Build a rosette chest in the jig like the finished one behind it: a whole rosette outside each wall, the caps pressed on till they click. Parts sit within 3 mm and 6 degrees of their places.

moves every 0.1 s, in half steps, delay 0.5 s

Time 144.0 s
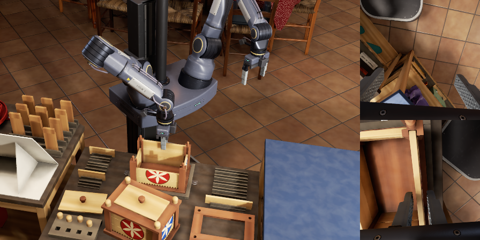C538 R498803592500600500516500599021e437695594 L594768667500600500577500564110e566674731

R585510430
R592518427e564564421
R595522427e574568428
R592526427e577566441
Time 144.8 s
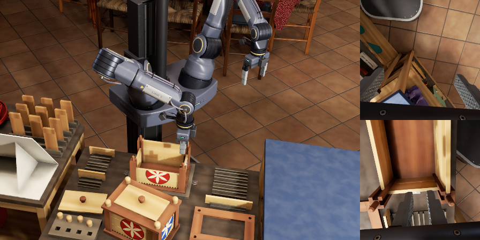C538 R522798572500600501516499599021e451707580 L594768666500600500577500564110e566674731

R591528429e594564487
R582524434e586560497
R570520443
R546514460
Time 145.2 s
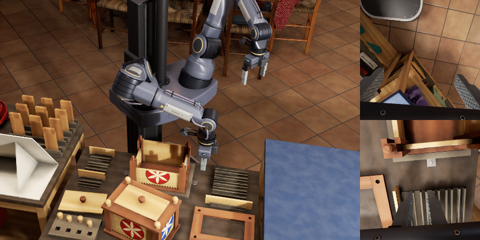C538 R542804557499600501516499599021e469721571 L594768667500600500577500564110e566674731

R530508475
R514502488
hold
R497498500498502499500
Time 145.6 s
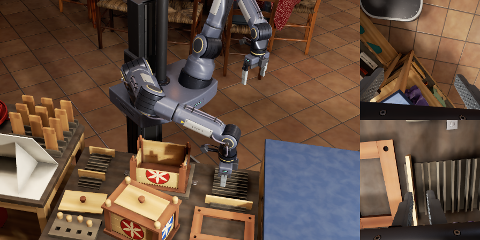C538 R559810543499600501516499599021e488733570 L594768667500600500577500564110e566674731

hold
hold
hold
hold
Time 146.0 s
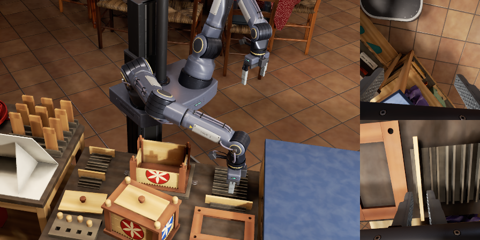C538 R563811540500600500516500599021e493736571 L594768667500600500577500564110e566674731

R500518500
R500538500
R499558502
R499568502
R499562502
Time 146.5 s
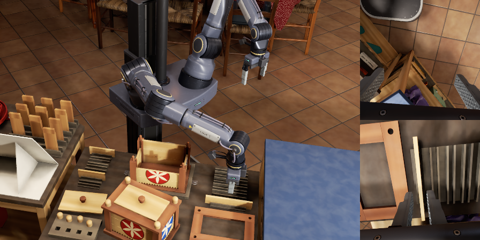C538 R563811540500600500516500599021e493736571 L594768667500600500577500564110e566674731

R499548502e504534498
R499530502
R499514502
R499504502
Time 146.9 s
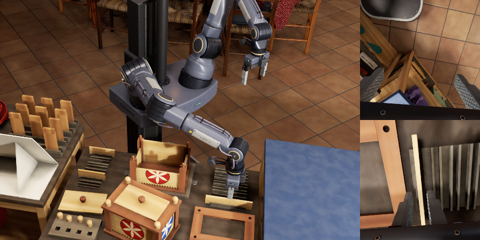C538 R563822540500600500516500599021e494741570 L594768667500600500577500564110e566674731

hold
hold
R499498502500500500479
hold
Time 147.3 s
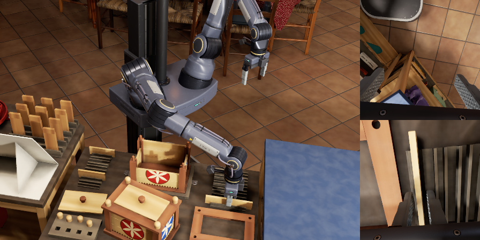C538 R563830540500600500516500599021e495746570 L594768667500600500577500564110e566674731

hold
hold
hold
hold
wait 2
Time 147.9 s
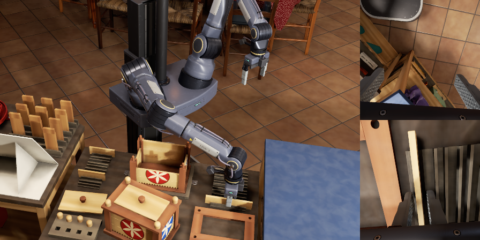C538 R563830540500600500516500599019e495746570 L594768667500600500577500564110e566674731

R497482500
R497462500
R493434502500506500500
R485414506500518500500
R469406511500540500500e457438500
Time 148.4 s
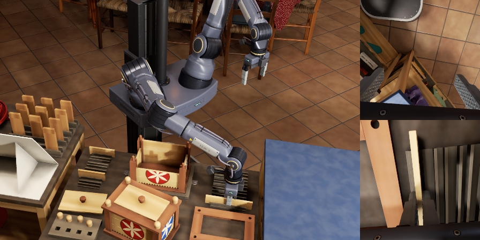C538 R563830540500600500516500599007e495746570 L594768667500600500577500564110e566674731

R450416515500560500500
R438428518500578500500
R433442521500584500500
R430454521503588500500e437440512
